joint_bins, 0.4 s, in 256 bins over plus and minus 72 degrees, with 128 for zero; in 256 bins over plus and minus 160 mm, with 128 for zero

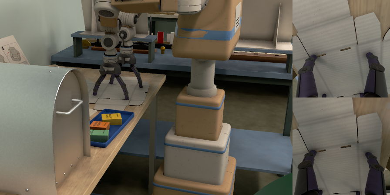R joints 91 -4 -127 80 -53 6 -3, 374 -81 15, 0 1 -100, -100 2 0, 126, tips 0 -75 146, 0 74 146. L joints 88 0 -122 80 -58 3 -10, 379 96 15, 0 0 -100, 100 -2 0, 126, tips 0 75 146, 0 -75 146. Torso joints 539. Base. Camera -255 1610 580, 28 -90 -33, -95 -30 2

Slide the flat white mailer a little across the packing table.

126 135 134 150 122 112 157 255 128 129 128 128 128 128 129 124 126 131 129 128 117 242 128 128 128 128 128 128 128 128 128 128
